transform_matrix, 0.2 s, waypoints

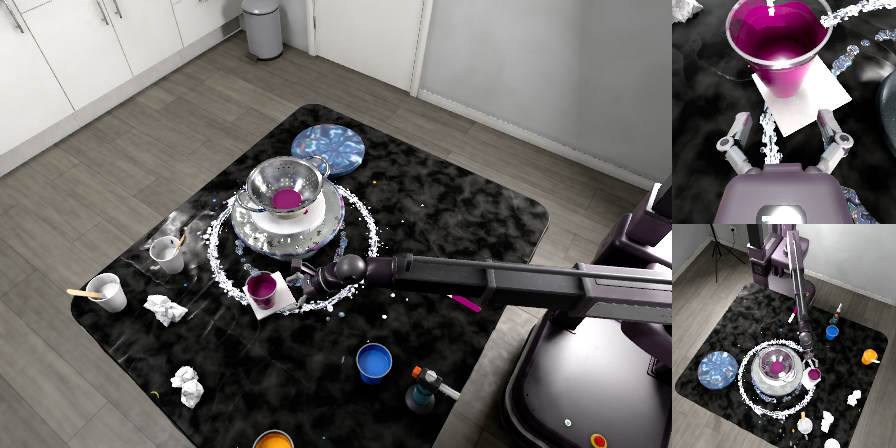R 570 -875 39, 51 -65 -56, -79 -61 -1, 70. Camera 960 -447 1058, -50 -35 -79, -58 82 0
matrix: 0.339 -0.789 0.513 0.570 -0.443 -0.615 -0.652 -0.875 0.830 -0.006 -0.558 0.039; gripper: 0.070

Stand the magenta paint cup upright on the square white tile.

matrix: 0.339 -0.789 0.513 0.546 -0.444 -0.615 -0.652 -0.844 0.829 -0.007 -0.559 0.038
